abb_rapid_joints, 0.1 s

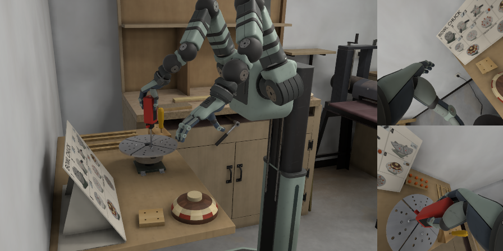R joints 155 -10 37 115 49 -22 54, 465 -107 289, 0 -1 -100, 72 -69 1, 36, tips 13 15 104, 17 64 106, 4 64 104, -10 64 102. L joints 159 -13 -51 131 -41 -3 -12, 416 353 318, -1 0 -100, -98 -18 0, 81, tips 13 31 88, 18 -110 90, 4 -111 90, -11 -111 88. Torso joints 819. Base. Camera 734 1201 654, -30 -90 -32, -95 31 1
T_ROB_R: MoveAbsJ [154.7,-10.0,37.3,114.9,49.2,-22.0,54.5], vmax, fine, tool0;
T_ROB_R: g_MoveTo 36.2;
T_ROB_R: Set_thumb [12.7,15.0,104.4];
T_ROB_R: Set_index [17.2,63.6,105.5];
T_ROB_R: Set_middle [3.6,64.1,104.2];
T_ROB_R: Set_ring [-10.4,63.9,101.7];
T_ROB_L: MoveAbsJ [158.6,-13.1,-50.7,131.3,-41.2,-3.5,-11.7], vmax, fine, tool0;
T_ROB_L: g_MoveTo 80.6;
T_ROB_L: Set_thumb [12.8,31.2,88.5];
T_ROB_L: Set_index [18.1,-110.3,89.6];
T_ROB_L: Set_middle [3.7,-111.1,90.3];
T_ROB_L: Set_ring [-10.7,-110.7,88.2];
Set_torso [818.9];
Set_base [0.0,0.0,0.0];

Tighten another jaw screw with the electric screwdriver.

T_ROB_R: MoveAbsJ [154.3,-10.2,37.3,115.0,49.2,-21.8,54.9], vmax, fine, tool0;
T_ROB_R: g_MoveTo 21.1;
T_ROB_R: Set_thumb [14.5,43.8,95.4];
T_ROB_R: Set_index [16.9,47.2,101.7];
T_ROB_R: Set_middle [3.8,57.1,102.4];
T_ROB_R: Set_ring [-10.8,59.1,101.1];
T_ROB_L: MoveAbsJ [158.6,-13.1,-50.7,131.3,-41.2,-3.5,-11.6], vmax, fine, tool0;
T_ROB_L: Set_thumb [12.8,31.4,88.4];
T_ROB_L: Set_index [18.1,-110.8,89.8];
T_ROB_L: Set_middle [3.7,-110.4,90.6];
T_ROB_L: Set_ring [-10.6,-110.9,88.1];
Set_base [0.1,0.0,0.0];
